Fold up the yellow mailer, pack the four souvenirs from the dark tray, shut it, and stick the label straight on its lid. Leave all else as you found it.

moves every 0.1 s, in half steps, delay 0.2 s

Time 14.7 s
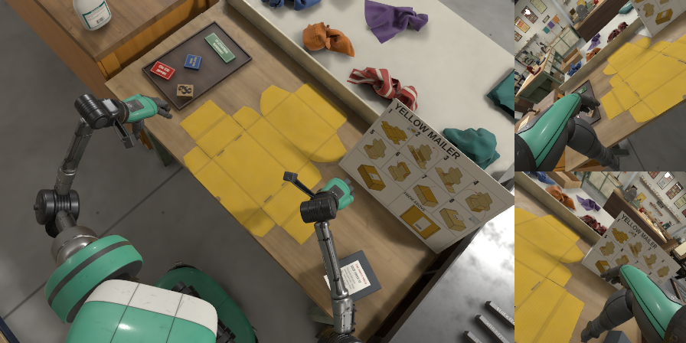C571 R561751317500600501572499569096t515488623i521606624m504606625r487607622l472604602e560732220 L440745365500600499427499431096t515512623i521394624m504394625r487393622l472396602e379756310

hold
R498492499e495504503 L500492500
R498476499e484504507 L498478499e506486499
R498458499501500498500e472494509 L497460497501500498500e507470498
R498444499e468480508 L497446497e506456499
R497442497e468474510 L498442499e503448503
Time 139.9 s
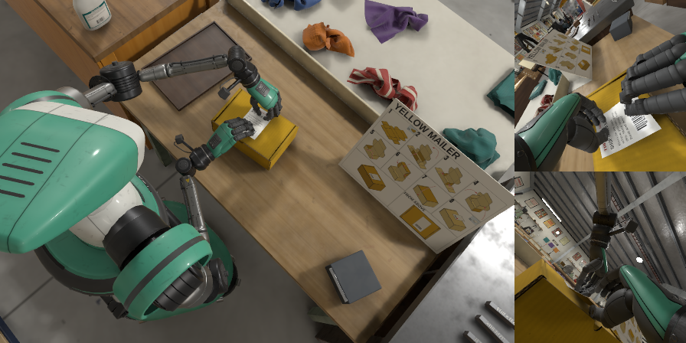C571 R505770377579546541530413540024t517525624i521564625m504563625r488564622l473566609e481768264 L520775392501600500415501552012t517465622i521438624m504437624r488433622l473431610e418735395

R477494471t496502500
R481492479t495502500 Lt496505501
R489496488 Lt496503501
Rt500502500 Lt497500501i500499501m500499501
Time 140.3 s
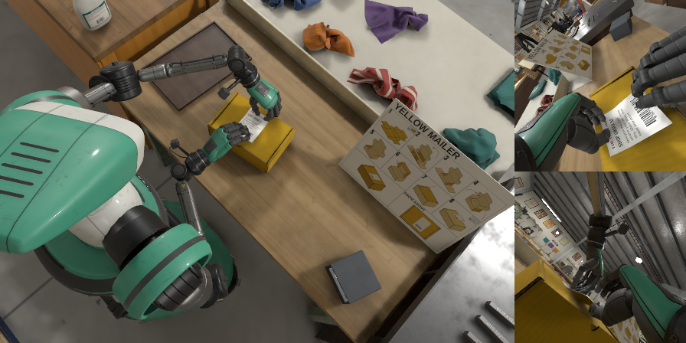C571 R502769373579546541529413540022t517527625i521564625m504563625r488564622l473566609e481768260 L519775392501600500415501552017t519468623i521437624m504436624r488433622l473431610e418735395

Rt502502500
hold
Lt497502500m500499500
R505500504 Li500498500
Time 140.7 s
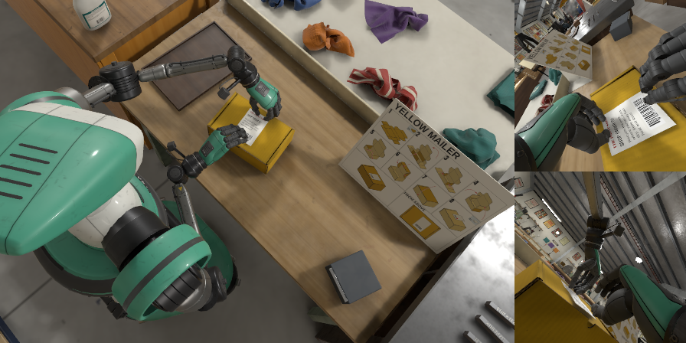C571 R500768371579546541530413540019t514529624i521564625m504563625r488564622l473566609e480768259 L519775392501600500415501552016t518468623i521437625m504436625r488433622l473431610e418735395

Lt497503501
R505502504
Lt497503501m500499501
Lt497504501
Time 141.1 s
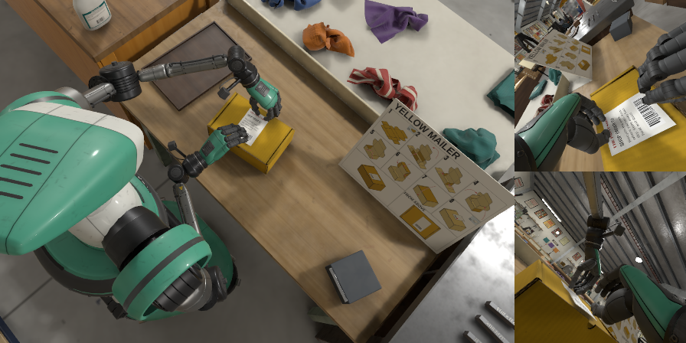C571 R501768371579546541530413540019t515530624i521564625m504563625r488564622l473566609e480768259 L519775392501600500415501552017t518468623i521436625m504435625r488433622l473431610e418735395

hold
R496494486t500494500i500506500m500506500r500506500l500506500
R486480460t500488500i500512500m500512500r500510500l500512500
R492470437t500485500i500514500m500515500r500514500l500514500 L491516495
R518468427i500510500r500511500 L480516481
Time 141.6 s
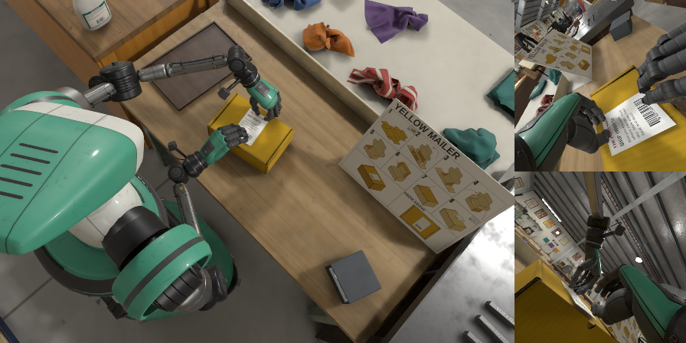C571 R501768371579546541530413540021t515529624i521565625m504565625r488565622l473567609e480768258 L519775392501600500415500552017t518468623i521436625m504436625r488433622l473431610e418735395

R547470427m500505500r500506500 L471516469m500498500
R565472429 L466516462
R571474432 L464514458500498503500e462512505
R574474431 L464514458e464510507
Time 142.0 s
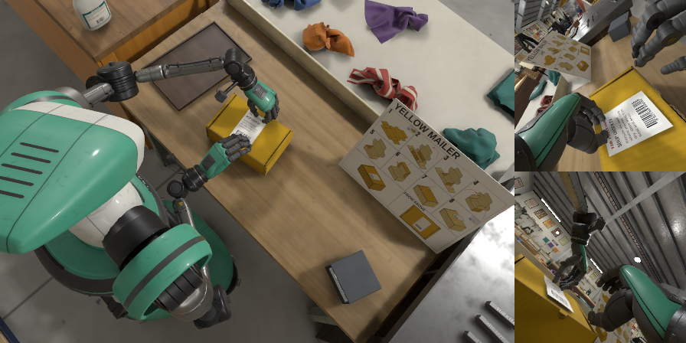C571 R504762357579546541530413540049t515515624i521579625m504579625r488579622l473581609e484766244 L517775389501600501414501552017t514467623i521435625m504435625r488433622l473431610e414736396

R576474433 L466514459
R576476433e557438430 L466516459
R559480447e546444447 L464516458t502503501m500501500
R530490473 L464516458t502501501
